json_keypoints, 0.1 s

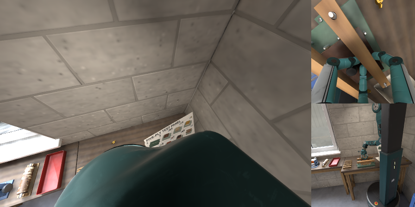R 277 112 77, 5 -12 -99, 4 -99 12, 26, tips 0 -16 147, 29 16 153, -13 8 147. Base. Camera 83 -47 968, 41 -37 -83, -66 -75 0
{"arm": {"points": [270.8, 126.8, 195.6, 276.0, 135.0, 73.8, 278.0, 89.5, 79.5], "thumb": [0.0, -15.8, 146.6], "index": [28.6, 16.5, 152.7], "middle": [-13.0, 7.5, 147.1]}, "base": [0.0, 0.0, 0.000]}

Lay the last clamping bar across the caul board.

{"arm": {"points": [270.8, 126.8, 195.6, 276.3, 130.2, 74.4, 277.8, 94.3, 78.9], "thumb": [0.0, -25.8, 150.6], "index": [17.6, 10.5, 148.7], "middle": [-19.0, 10.5, 149.1]}}
